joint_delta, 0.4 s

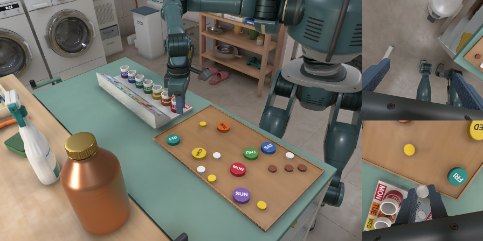R joints 104 74 -110 107 -88 83 107, 415 -380 81, 0 0 -100, 96 27 0, 22. L joints 115 51 -98 101 -72 98 -130, 446 242 235, 0 0 -100, 0 -100 0, 110. Torso joints 332. Base. Camera 1046 -31 596, -69 -38 -62, -45 89 -5

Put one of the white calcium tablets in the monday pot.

R508660513578463543413499 B500500500
